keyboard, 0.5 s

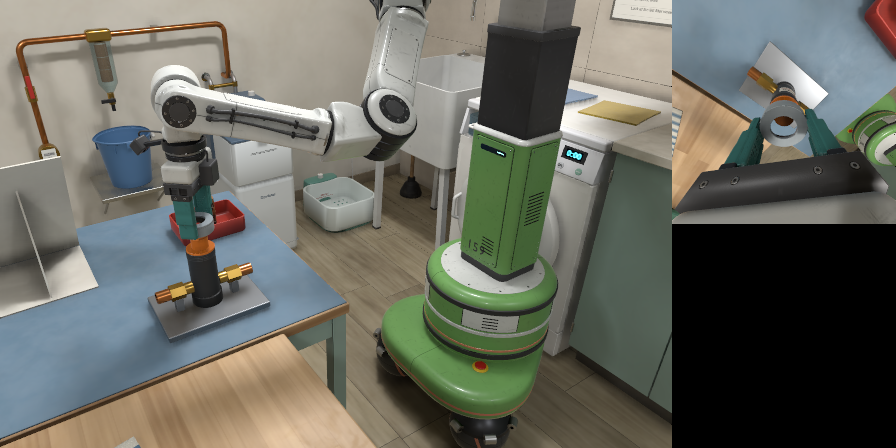R -246 437 806, 0 100 0, 15 0 99, 58. Camera 1415, -1 48 88, 100 1 0

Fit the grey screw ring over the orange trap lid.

> a1 f31 w1 x10
